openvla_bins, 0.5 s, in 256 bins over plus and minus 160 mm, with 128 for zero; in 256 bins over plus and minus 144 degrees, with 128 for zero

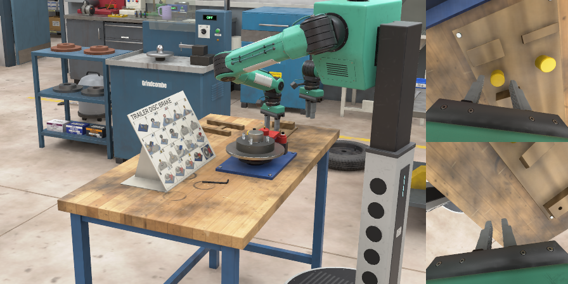R 433 -119 2676, 0 96 29, -55 -24 80, 19. L 260 -49 2661, 0 95 30, -58 -25 77, 50. Base. Camera 806, 0 -95 -30

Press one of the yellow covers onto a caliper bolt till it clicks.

128 128 128 128 128 128 43 128 136 130 128 128 128 115 128 128 128
